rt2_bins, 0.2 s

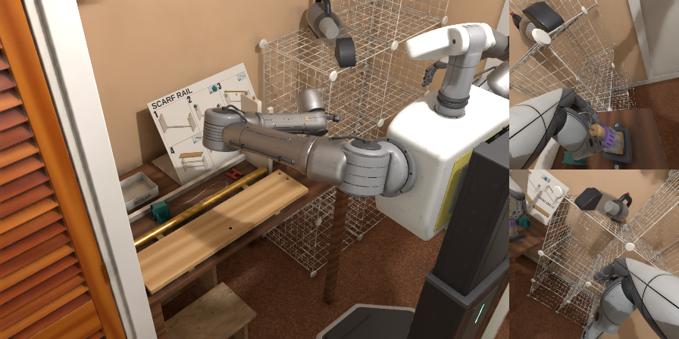R 355 -511 240, 0 0 -100, 100 0 0, 104, tips 9 -10 133, 25 112 135, 7 113 135, -11 113 131. L 532 -94 120, -1 1 -100, -58 81 1, 20, tips 16 -32 134, 25 -69 135, 6 -68 135, -11 -64 131. Base. Camera -406 933 1107, 61 -49 -63, -63 -77 -1

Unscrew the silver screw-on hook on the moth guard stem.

0 128 128 128 128 128 128 0 128 128 128 128 128 128 128 128 128 128 128 128 128 127 129 127 128 212 244 128 127 128 128 128 128 128 128 128 128 128 128 128 128 128
